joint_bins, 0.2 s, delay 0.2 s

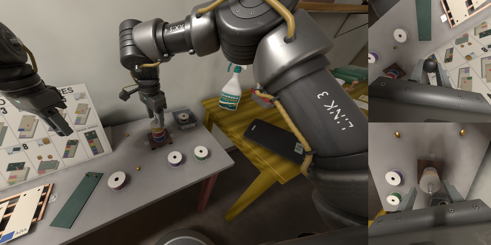R joints 128 -12 -119 73 -64 46 -127, 530 47 125, 0 0 -100, 83 56 0, 67. L joints 150 37 -127 117 -74 42 133, 431 299 200, 0 0 -100, 47 88 0, 30. Torso joints 563. Base. Camera 134 -11 447, 74 -11 -66, -14 -99 0

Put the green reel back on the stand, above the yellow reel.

134 151 140 162 125 118 139 155 128 128 128 128 128 128 128 52 128 128 128 128
